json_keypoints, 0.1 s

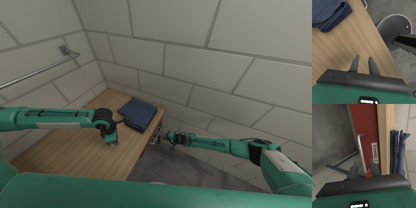R 530 -16 750, 33 78 -53, 21 49 85, 36. L 376 247 981, 0 0 -100, -92 -38 0, 28. Base. Camera 135 6 1552, 68 5 -73, 7 -100 0
{"right": {"points": [490.5, -109.6, 813.9, 524.6, -29.7, 726.5, 536.1, -2.3, 774.0]}, "left": {"points": [375.7, 246.6, 1101.2, 353.1, 237.4, 981.2, 397.9, 256.0, 981.2]}, "base": [0.0, 0.0, 0.000]}

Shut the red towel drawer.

{"right": {"points": [482.1, -130.1, 830.9, 516.0, -50.0, 743.6, 527.5, -22.7, 791.1]}, "left": {"points": [375.8, 246.4, 1101.2, 353.2, 237.3, 981.2, 398.0, 255.9, 981.2]}}
